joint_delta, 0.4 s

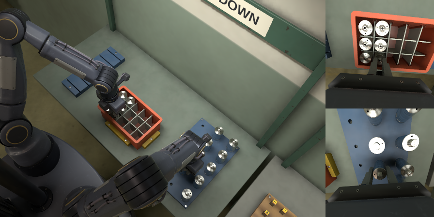R joints 3 21 -9 111 -23 46 5, 409 -293 64, 0 1 -100, 0 -100 -1, 35. L joints -3 33 35 112 -41 59 62, 375 51 97, 0 0 -100, 0 -100 0, 13. Torso joints 510. Base. Camera 79 -458 1138, 37 32 -87, 69 -72 3

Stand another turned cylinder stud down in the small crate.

R572432548432663635347465 L612441568502615443372508 B500500500
